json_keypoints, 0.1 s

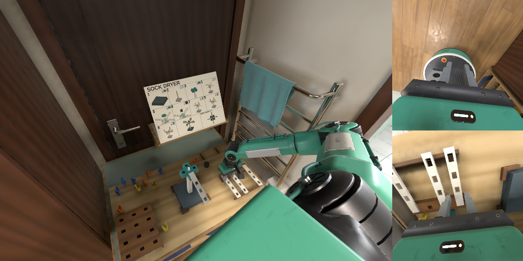R 422 -500 869, 0 0 -100, 18 98 1, 33. L 4 401 704, 0 0 -100, 100 3 0, 30. Base. Head -38 42. Camera 117 -53 1657, 59 -46 -66, -61 -79 0
{"right": {"points": [421.4, -500.4, 989.1, 417.0, -526.0, 868.9, 426.8, -473.7, 869.2]}, "left": {"points": [4.6, 401.3, 824.4, 29.3, 401.8, 704.3, -20.6, 400.4, 704.4]}, "base": [0.0, 0.0, 0.000], "head": [-0.656, 0.725]}

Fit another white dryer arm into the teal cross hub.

{"right": {"points": [420.9, -499.4, 963.0, 416.6, -525.1, 842.9, 426.4, -472.8, 843.2]}, "left": {"points": [4.6, 401.2, 824.4, 29.3, 401.7, 704.4, -20.7, 400.3, 704.5]}, "base": [0.2, -0.1, 0.000], "head": [-0.655, 0.726]}
